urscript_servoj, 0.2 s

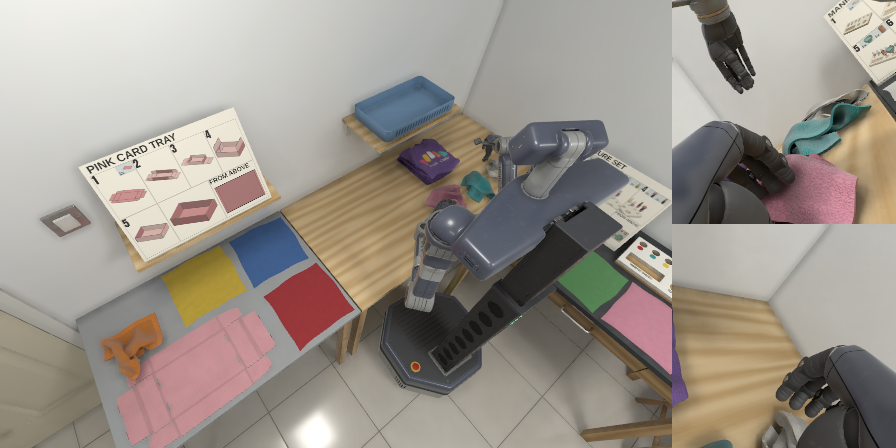R joints 42 15 -14 120 -10 -87 14, 425 -433 193, 15 -15 -98, 70 -68 21, 52, tips 15 14 125, 21 80 126, 4 80 126, -13 81 122, -27 83 109. L joints -46 -4 2 82 90 -30 -96, 313 -190 31, 18 -66 -73, -20 70 -68, 35, tips 15 -22 124, 21 -72 125, 4 -72 125, -13 -73 122, -28 -75 109. Torso joints 582. Base. Camera -188 747 1225, 49 -32 -81, -52 -85 2
servoj([0.7266, 0.2624, -0.2390, 2.0962, -0.1679, -1.5226, 0.2409]) # right
rq_move(118) # right
set_thumb([0.015, 0.014, 0.125]) # right
set_index([0.021, 0.080, 0.126]) # right
set_middle([0.004, 0.080, 0.126]) # right
set_ring([-0.013, 0.081, 0.122]) # right
set_little([-0.027, 0.083, 0.109]) # right
servoj([-0.8066, -0.0649, 0.0387, 1.4379, 1.5746, -0.5250, -1.6705]) # left
rq_move(162) # left
set_thumb([0.015, -0.022, 0.124]) # left
set_index([0.021, -0.072, 0.125]) # left
set_middle([0.004, -0.072, 0.125]) # left
set_ring([-0.013, -0.073, 0.122]) # left
set_little([-0.028, -0.075, 0.109]) # left
set_torso([0.582])
set_base([0.000, 0.000, 0.0000])

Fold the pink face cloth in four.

set_index([0.021, 0.079, 0.126]) # right
set_ring([-0.013, 0.080, 0.122]) # right
servoj([-0.8181, -0.0649, 0.0229, 1.4361, 1.5829, -0.4982, -1.6750]) # left
rq_move(160) # left
set_thumb([0.015, -0.022, 0.125]) # left
set_ring([-0.013, -0.074, 0.122]) # left
set_base([0.000, 0.000, -0.0001])
